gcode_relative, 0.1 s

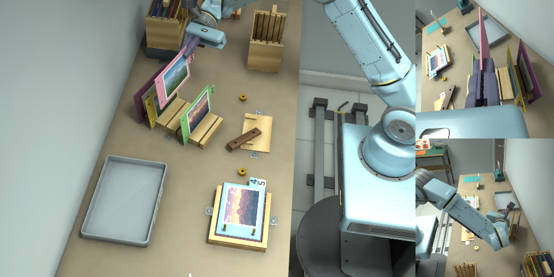R 646 -70 1008, 35 91 -23, 92 -38 -10, 2. Camera 474 866 1859, 7 -62 -78, -99 -14 3

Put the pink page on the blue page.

G91 G1 X-7.3 Y11.7 Z8.5 A0.5 B3.3 C0.4 S0.0
